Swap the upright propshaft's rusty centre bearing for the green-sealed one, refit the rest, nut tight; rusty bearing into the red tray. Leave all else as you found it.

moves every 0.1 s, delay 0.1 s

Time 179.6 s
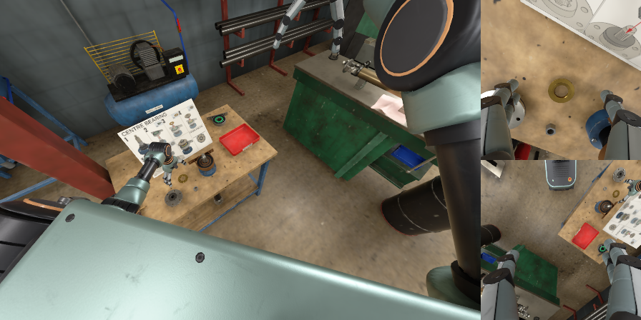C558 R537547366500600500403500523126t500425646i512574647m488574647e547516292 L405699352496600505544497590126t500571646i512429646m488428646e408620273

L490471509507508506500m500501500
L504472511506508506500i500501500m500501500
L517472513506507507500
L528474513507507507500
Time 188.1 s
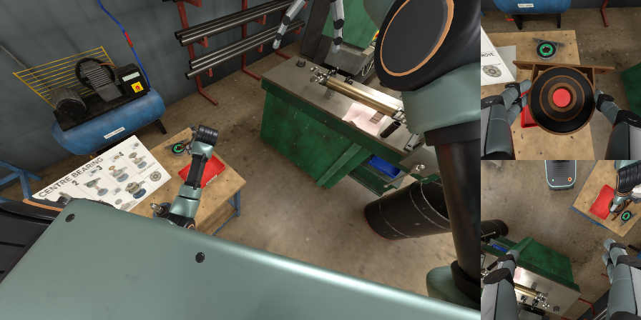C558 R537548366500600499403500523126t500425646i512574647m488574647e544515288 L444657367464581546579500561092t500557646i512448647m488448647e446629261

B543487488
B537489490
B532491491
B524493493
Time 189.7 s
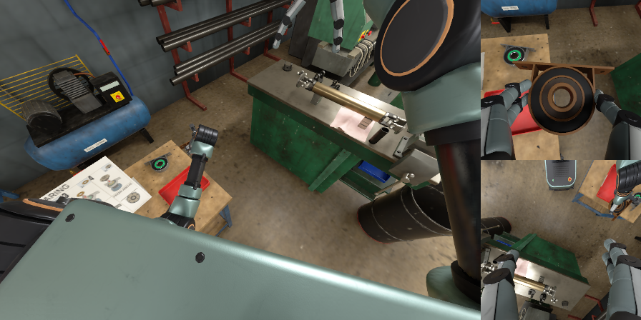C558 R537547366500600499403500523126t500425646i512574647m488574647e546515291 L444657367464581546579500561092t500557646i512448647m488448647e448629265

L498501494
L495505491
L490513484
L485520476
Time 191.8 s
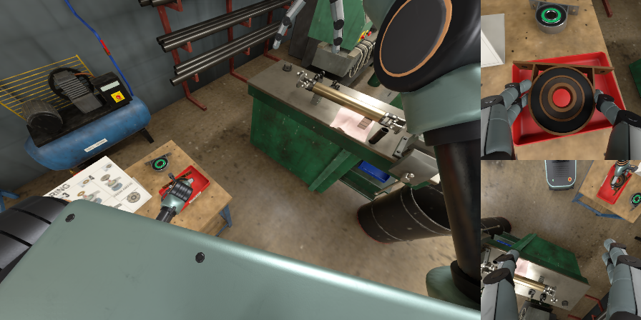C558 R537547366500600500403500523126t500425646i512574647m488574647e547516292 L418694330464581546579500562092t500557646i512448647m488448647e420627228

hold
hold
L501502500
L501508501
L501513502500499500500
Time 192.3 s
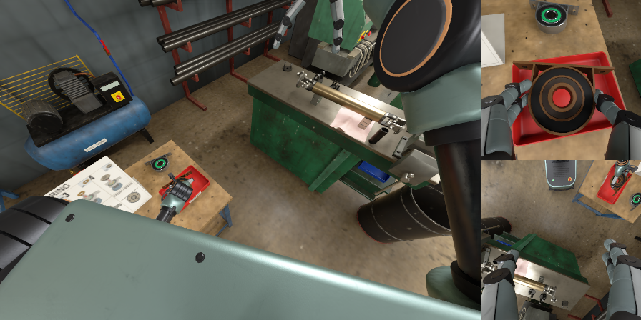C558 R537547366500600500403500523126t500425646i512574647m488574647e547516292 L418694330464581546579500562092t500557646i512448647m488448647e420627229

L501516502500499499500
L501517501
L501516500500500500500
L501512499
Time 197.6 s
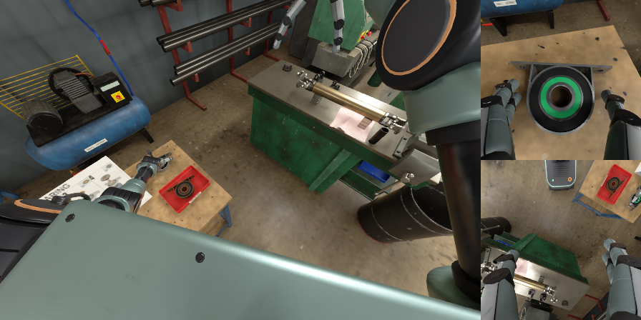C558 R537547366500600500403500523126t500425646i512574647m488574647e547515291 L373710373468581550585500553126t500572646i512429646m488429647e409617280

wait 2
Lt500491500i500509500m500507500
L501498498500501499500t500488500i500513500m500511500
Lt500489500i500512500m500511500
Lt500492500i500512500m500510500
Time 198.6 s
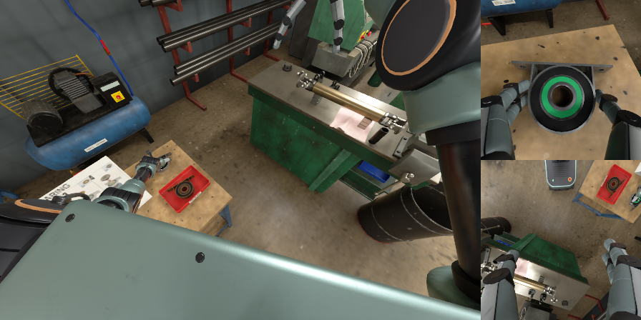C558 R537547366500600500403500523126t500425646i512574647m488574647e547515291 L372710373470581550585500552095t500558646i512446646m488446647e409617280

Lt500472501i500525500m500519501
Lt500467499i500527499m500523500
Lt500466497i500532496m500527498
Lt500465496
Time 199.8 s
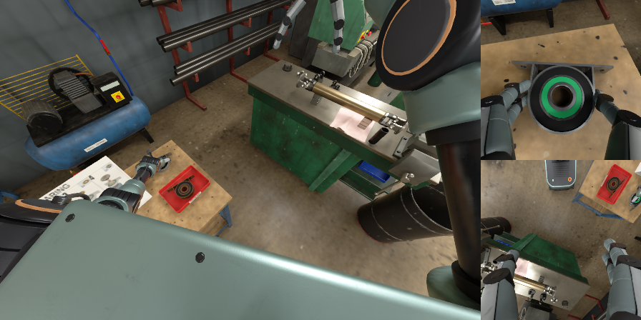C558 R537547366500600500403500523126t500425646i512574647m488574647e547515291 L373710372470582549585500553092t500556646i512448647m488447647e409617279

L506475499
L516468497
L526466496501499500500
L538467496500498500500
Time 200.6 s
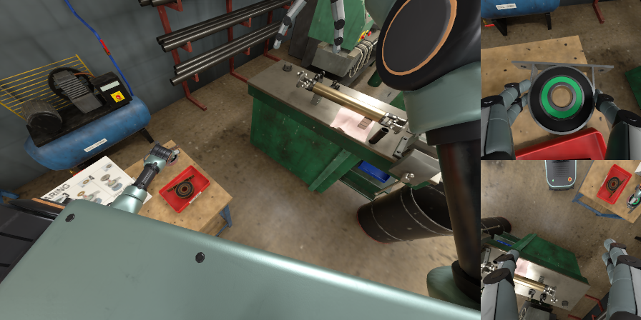C558 R538547366500600499403500523126t500425646i512574647m488574647e547515291 L397687371468581549584500555092t500556646i512448647m488447647e406621265

L552468496501498500500
L552468496501498500500
L553469496500498500500
L553470496500498500500
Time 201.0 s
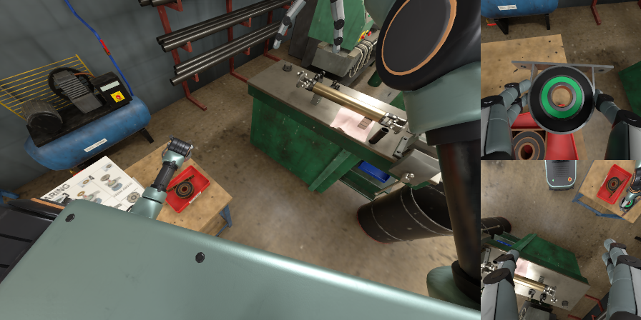C558 R537547366500600500403500523126t500425646i512574647m488574647e547515291 L418675370466581548582500558092t500556646i512448647m488447647e419627263

L551469496501498500500
L546472495500498500500
L538477496
L527483497500499500500
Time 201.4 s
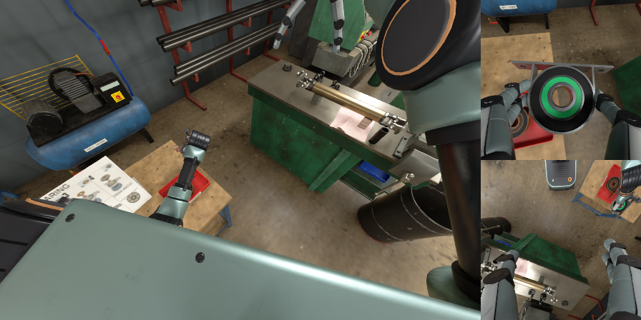C558 R537547366500600500403500523126t500425646i512574647m488574647e546515291 L439664369465581547580500560092t500556646i512448647m488447647e439630264

L517488497
L509493498
hold
hold
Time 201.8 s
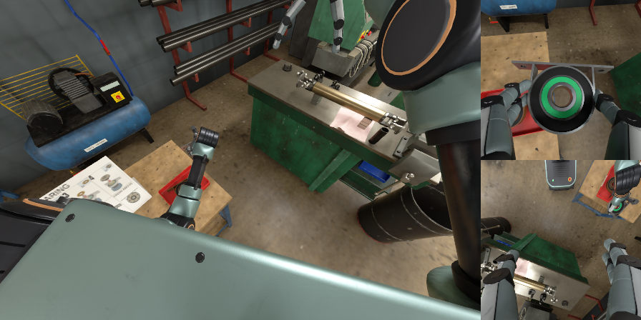C558 R537547366500600500403500523126t500425646i512574647m488574647e546515291 L445660369465581546580500561092t500556646i512448647m488447647e448629265

hold
hold
B495501501
B486504504
B476507507
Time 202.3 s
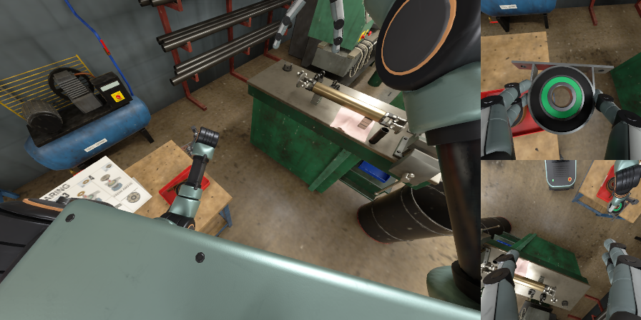C558 R537548366500600499403500523126t500425646i512574647m488574647e546515290 L445661368465581546580500561092t500556646i512448647m488447647e448629264

B467509509
B458511511
B450513513
L500497497501500500500 B443514516
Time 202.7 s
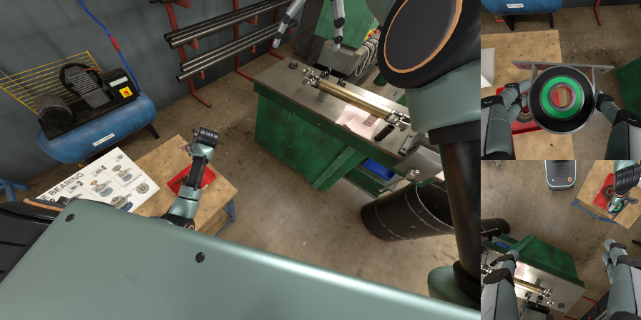C558 R537547366500600499403500523126t500425646i512574647m488574647e545514289 L444660367464581546580500561092t500556646i512448647m488447647e448629263

B440515517
B437516517
B434517518
B433517519
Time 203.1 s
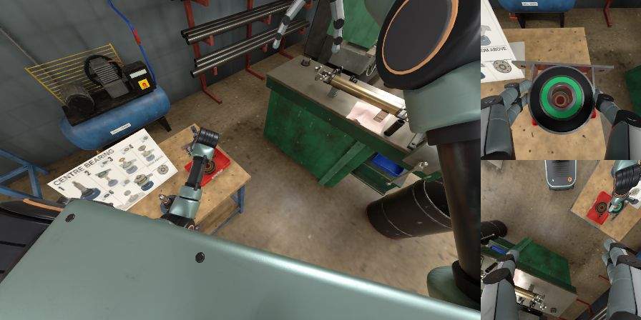C558 R537547366500600500403500523126t500425646i512574647m488574647e546515291 L445660368465581547580500561092t500556646i512448647m488447647e448629265

B436516518
B439515517
B442515516
B449513514
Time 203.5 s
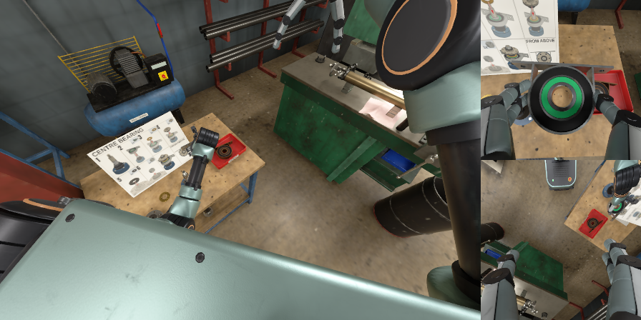C558 R537547366500600500403500523126t500425646i512574647m488574647e547515292 L445660369465581547580500561092t500556646i512448647m488447647e449629265

B455512512
L502498500 B463510510
B472507508
B482505505
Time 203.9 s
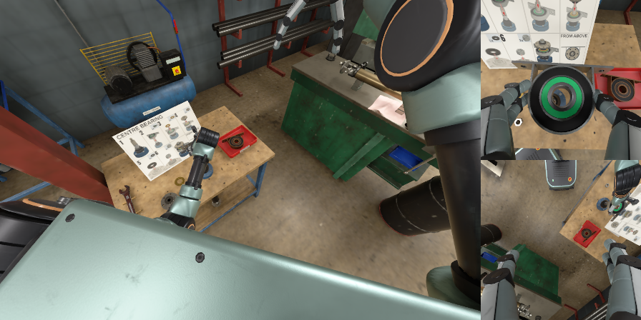C558 R537547367500600500403500523126t500425646i512574647m488574647e547516293 L445660369465581547580500561092t500556646i512448647m488447647e449629266

B492502502
hold
hold
hold
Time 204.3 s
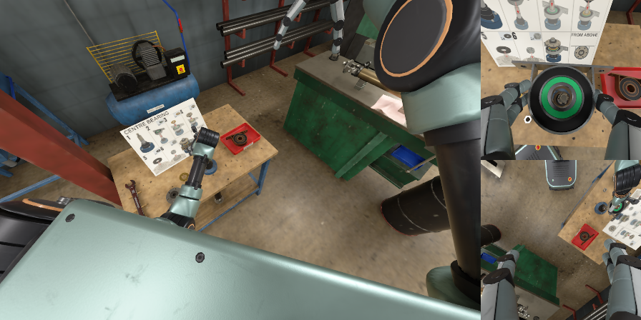C558 R538547367500600500403500523126t500425646i512574647m488574647e547516293 L445660370465581547580500561092t500556646i512448647m488447647e449629266

hold
hold
hold
hold
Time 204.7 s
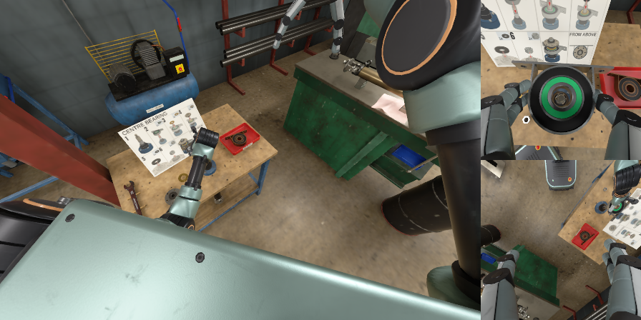C558 R537547366500600499403500523126t500425646i512574647m488574647e546515290 L445660368465581547580500561092t500556646i512448647m488447647e448629264

hold
hold
R502500497 L502502500
L503506500
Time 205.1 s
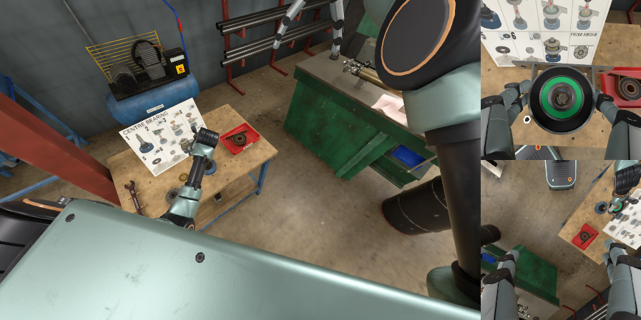C558 R537547366500600500403500523126t500425646i512574647m488574647e546515291 L445661369465581547580500561092t500556646i512448647m488447647e448629265

L503509501
L503510502
L503510502
L504508502
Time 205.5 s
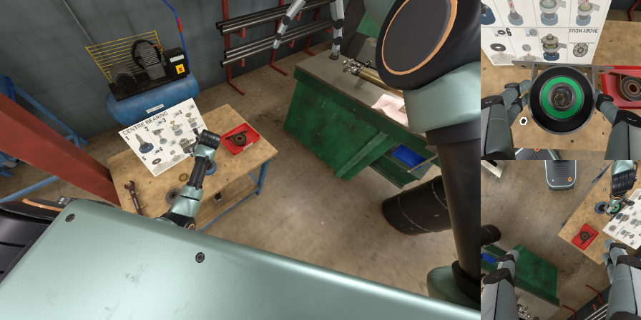C558 R537547366500600500403500523126t500425646i512574647m488574647e546515291 L446665370464581547580500561092t500556646i512448647m488447647e449629265

hold
L502499498
hold
hold
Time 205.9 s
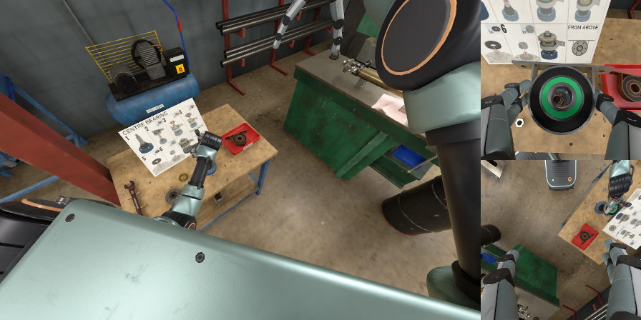C558 R537547366500600500403500523126t500425646i512574647m488574647e546515291 L446668371464581547580500561092t500556646i512448647m488447647e449629266

hold
hold
hold
L499498498
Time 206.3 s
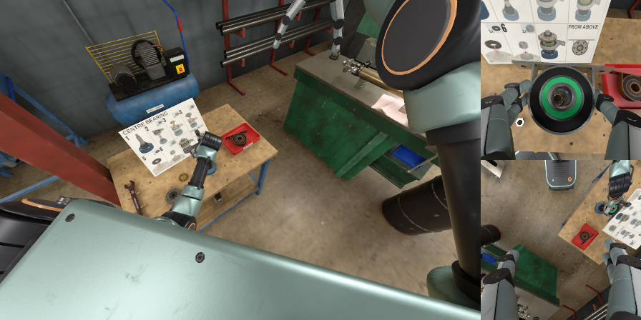C558 R537547366500600500403500523126t500425646i512574647m488574647e546515291 L447668371465581547580500561092t500556646i512448647m488447647e449629266

L498499497499500500500
L497499496498499499500
L497499496
L498501497
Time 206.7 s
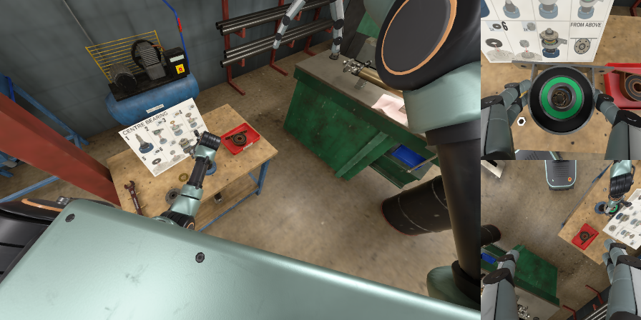C558 R537547366500600500403500523126t500425646i512574647m488574647e546515291 L445669370465582545579500561092t500556646i512448647m488447647e448629266

L500503498
L501503498500500500500
L502502498
L501502498
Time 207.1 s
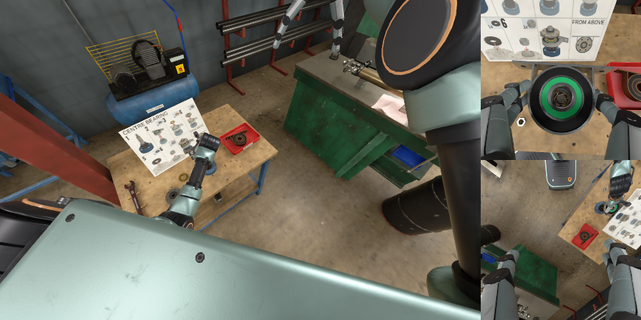C558 R537547366500600500403500523126t500425646i512574647m488574647e546515291 L445671370465582545579500561092t500556646i512448647m488447647e447629266

L501503498
L501503498
L501503498
L501503498
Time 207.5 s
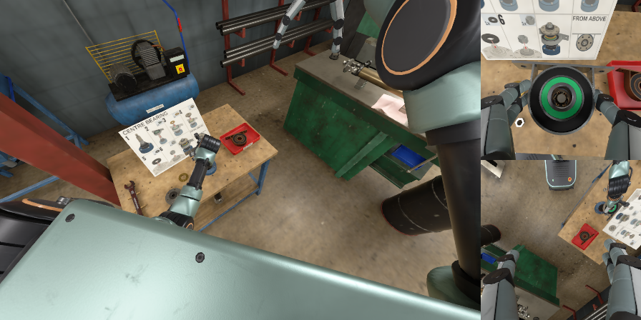C558 R537547366500600500403500523126t500425646i512574647m488574647e546515291 L445674370465582545579500561092t500556646i512448647m488447647e447629266

L501503498
L501502498
L501502498
L501503498
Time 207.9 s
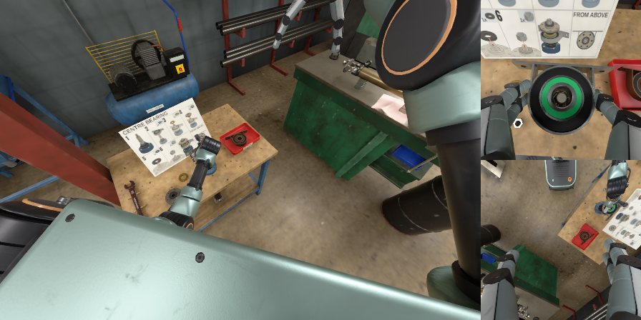C558 R537547366500600500403500523126t500425646i512574647m488574647e546515291 L445676370465582545579500561092t500556646i512448647m488447647e447629266

L500503498
L500502499
L500502499
L500502499
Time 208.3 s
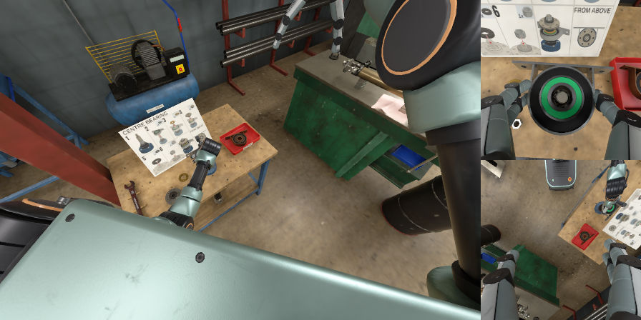C558 R537547366500600500403500523126t500425646i512574647m488574647e546515291 L445679370465582545579500561092t500556646i512448647m488447647e447629266

L500503499
L500503499
L500503499
L500503499
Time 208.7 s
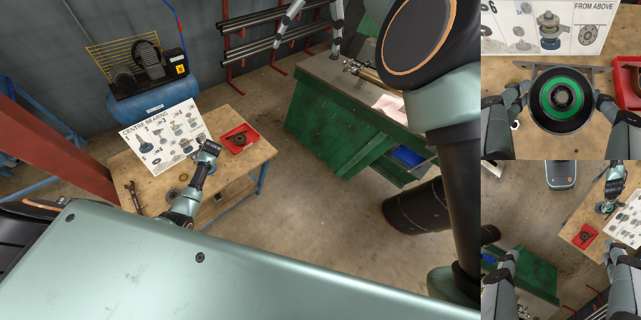C558 R537547366500600500403500523126t500425646i512574647m488574647e546515291 L445681370465582545579500561092t500556646i512448647m488447647e447629266

L500503499
L500503499
L500503499
L500503499
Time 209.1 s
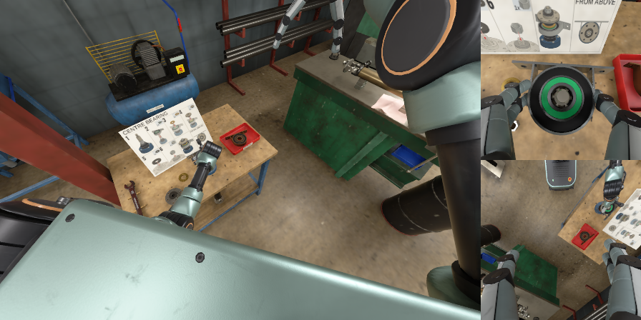C558 R537547366500600500403500523126t500425646i512574647m488574647e546515291 L445684370465582545579500561092t500556646i512448647m488447647e447629266

L500503499
L500503499
L500503499
L500503499
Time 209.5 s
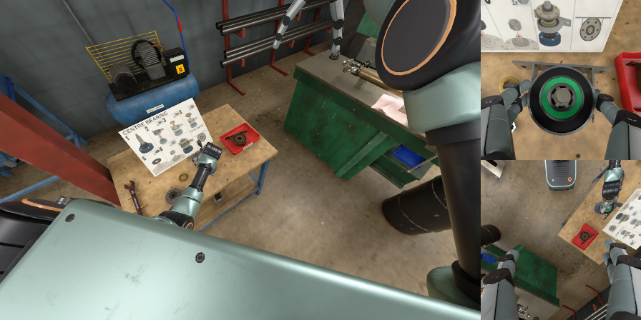C558 R537547366500600500403500523126t500425646i512574647m488574647e546515291 L445686370465582545579500561092t500556646i512448647m488447647e447629266

L500503499
L500503499
L500503499
L500504499
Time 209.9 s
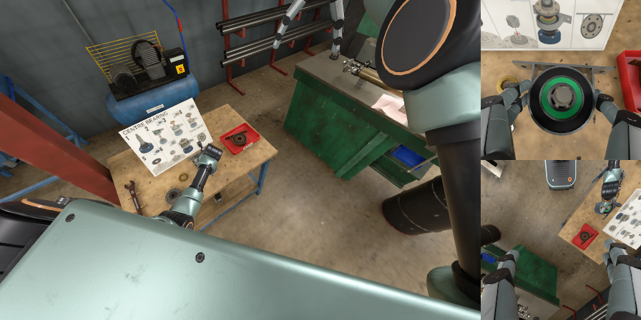C558 R537547366500600500403500523126t500425646i512574647m488574647e546515291 L445689370465582545579500561092t500556646i512448647m488447647e447629267

L500503499
L500503499
L500503499
L500503499
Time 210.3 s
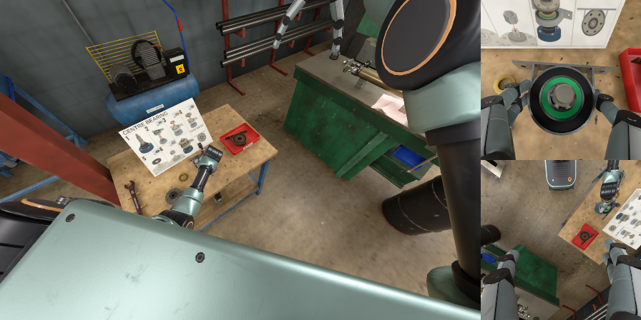C558 R537547366500600500403500523126t500425646i512574647m488574647e546515291 L445691370465582545579500561092t500556646i512448647m488447647e447629267

L500503499
L500503499
L500503499
hold
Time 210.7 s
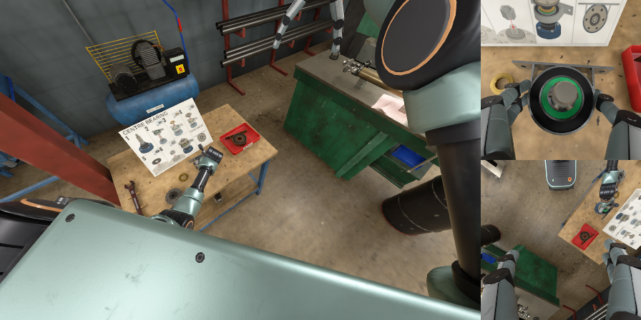C558 R537547366500600500403500523126t500425646i512574647m488574647e546515291 L445693370465582545579500561092t500556646i512448647m488447647e447629267

hold
hold
L500498499500500500500
hold
hold
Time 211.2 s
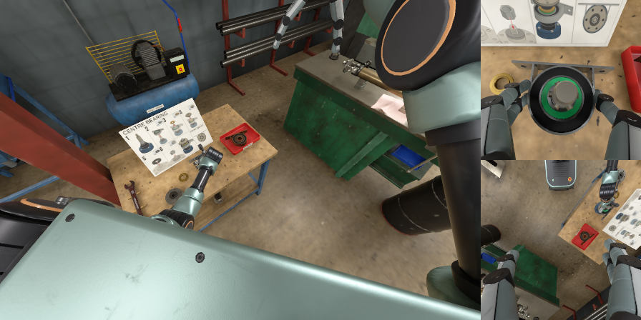C558 R537547366500600500403500523126t500425646i512574647m488574647e546515291 L445693370465582545579500561092t500556646i512448647m488447647e447629268

hold
hold
L500497498
hold
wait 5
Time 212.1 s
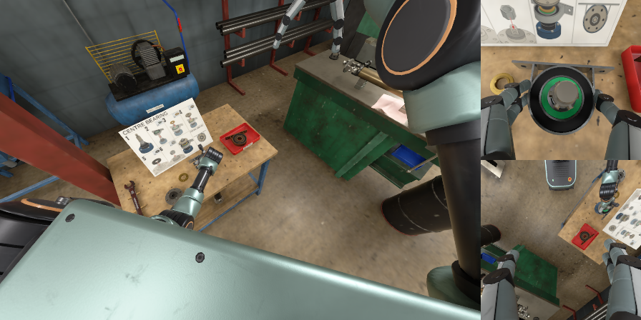C558 R537547366500600500403500523126t500425646i512574647m488574647e546515291 L445693370465582545579500561092t500556646i512448647m488447647e447629267

hold
L500500499t500476500i500522499m500519500
L500501500t500493500i500507500m500506500
Lt500501500i500499500m500499500
L499501500499500500500t500502500i500498500m500498500
Lt500503500i500497500m500497500
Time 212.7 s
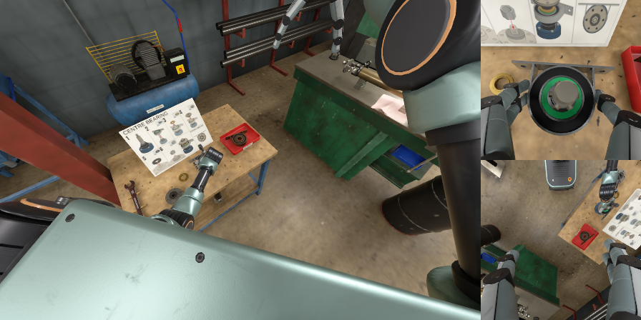C558 R537547366500600500403500523126t500425646i512574647m488574647e546515292 L445694370465582545579500561096t500558645i512446646m488446647e447629268

L500500499t500504500i500496500m500496500
L500497498t500509500i500490500m500489500
L501493498t500507500m500492500
L501488498t500503500
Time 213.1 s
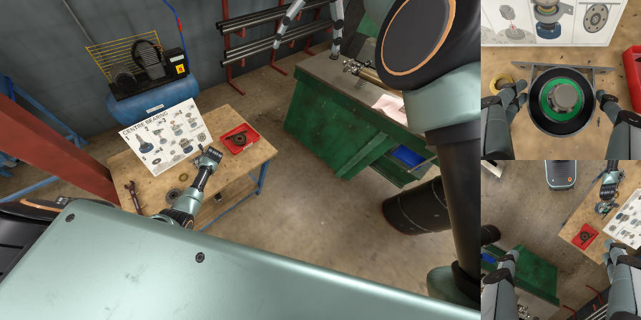C558 R537547366500600500403500523126t500425646i512574647m488574647e546515291 L445693370465583544579501561110t500565646i512439647m488438647e447629268

L501484498
L500482499
L500483499
L500487499
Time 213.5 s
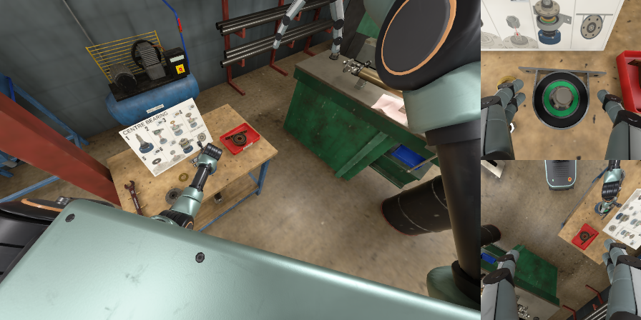C558 R537547366500600500403500523126t500425646i512574647m488574647e546515291 L445687370465583544579500561114t500566646i512435647m488436647e447629267

L500491499
L500495498
hold
hold
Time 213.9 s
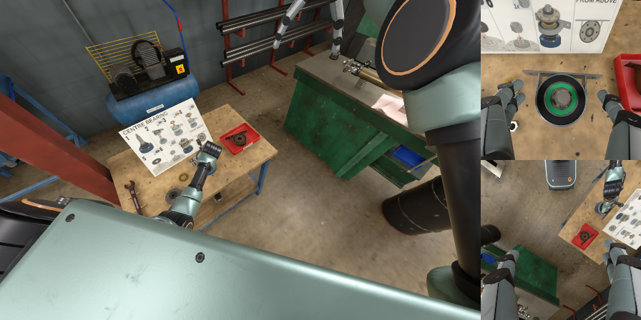C558 R537547366500600500403500523126t500425646i512574647m488574647e546515291 L445684370465583544579501561114t500566646i512435647m488436647e447629267

hold
L502495496t500491500i500508500m500507499
L504491492498501499500t500487500i500512500m500511499
L506484486496502498500i500512500m500511500
L508478481495502497500t500493500i500512500m500512500
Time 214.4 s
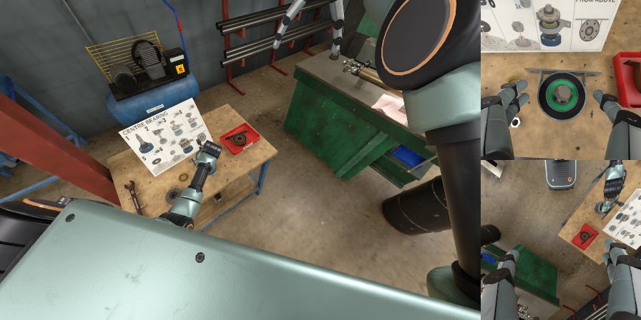C558 R537547366500600500403500523126t500425646i512574647m488574647e546515291 L446682368466584543580501561096t500557646i512444647m488444646e447629265

L507477476493502497500t500496500i500512498m500512498
L504478474492502496500t500496500i500512494m500512495
L495487476493501495500t500494500i500512490m500511490
L485498478493499495500t500492498i500506493m500506493
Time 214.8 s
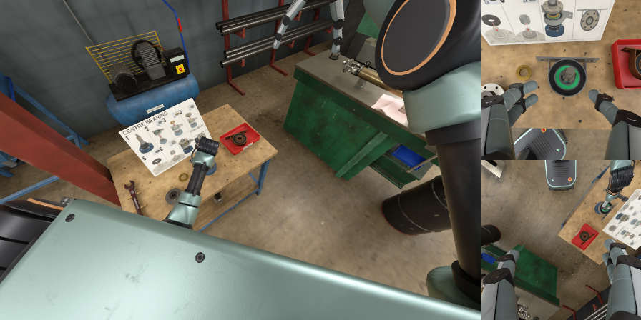C558 R537547366500600500403500523126t500425646i512574647m488574647e546515291 L448673358473589536582502558075t500551646i512459643m488459643e447630261

L475509480493497494500t500491494i500503495m500503494
L468516482493495493500t500490491
L466520483494493493500t500492496i500502499m500502499
L465521483494491492500t500491500i500507498m500507498
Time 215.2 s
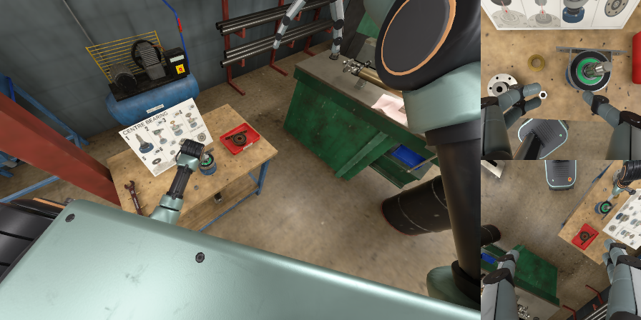C558 R537547366500600500403500523126t500425646i512574647m488574647e546515291 L438678350480595525578500562058t500539639i512464636m488464636e433631258

L466521483495488492500t500500499i500499500m500500499
L467521485495486492500t500499498i500500499m500501500
L469522490495484492500t500503497i500496500m500496501
L472524498495482492500t500501497i500498500
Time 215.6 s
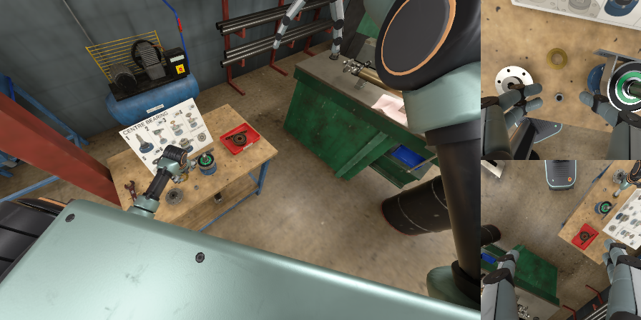C558 R537547366500600500403500523126t500425646i512574647m488574647e546515292 L423688343488598515565497576053t500536637i512466636m488466635e414627256

L478526509495480493500
L483527517495478493500
L488525520495480494500
L490521520495483495500
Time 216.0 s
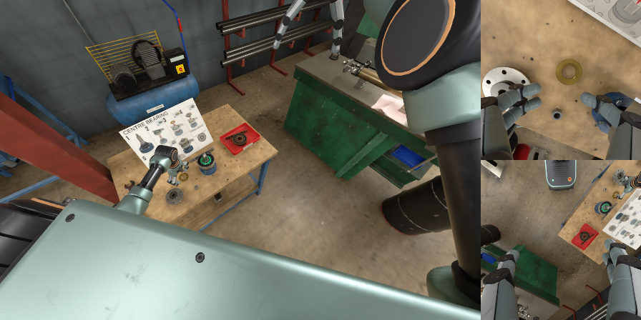C558 R537547366500600500403500523126t500425646i512574647m488574647e547515292 L414700347496600505539497592055t500537635i512464636m488464636e410623265

L494514514497488497500
L497508508499492499500
L499503502500496500500
hold
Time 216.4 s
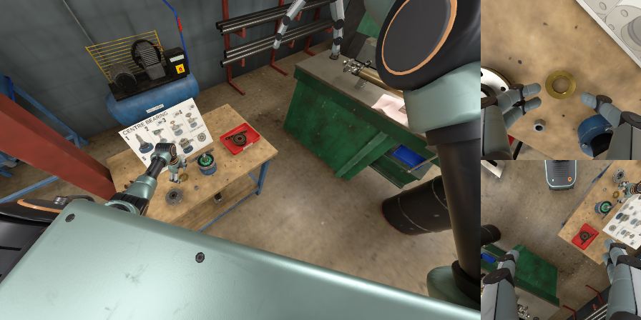C558 R537547366500600500403500523126t500425646i512574647m488574647e546515291 L411706353500600500523500597056t500537635i512464636m488464636e414621277

L500499498500500500500
hold
hold
L501500499
